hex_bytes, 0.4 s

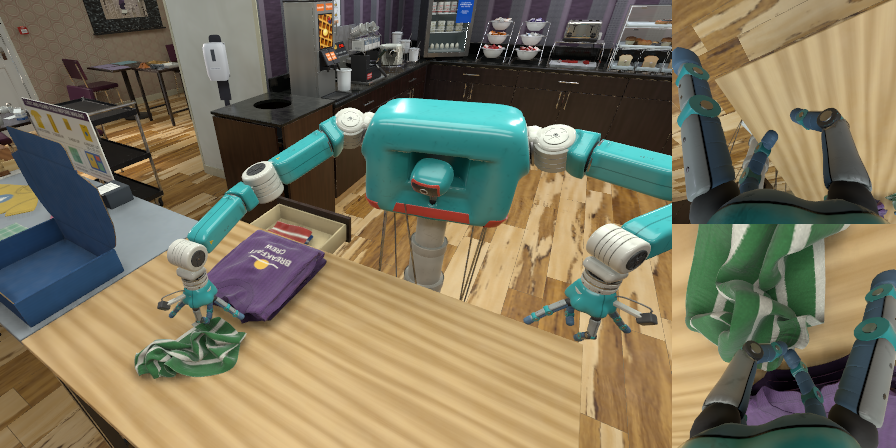R -365 734 660, 1 100 -4, 6 4 100, 0, tips 0 -4 121, 96 0 108, 0 9 122, -95 0 110. L 489 606 503, 0 100 1, -13 1 -99, 24, tips 0 19 123, 95 0 110, 0 -19 123, -96 0 108. Base. Camera 1590, -1 55 84, 100 2 0

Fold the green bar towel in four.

7C37CA66386C86F7F6FFF800800800800800800800800800800800800800800800800800800CDD800800800800800800800800800800800800800800800
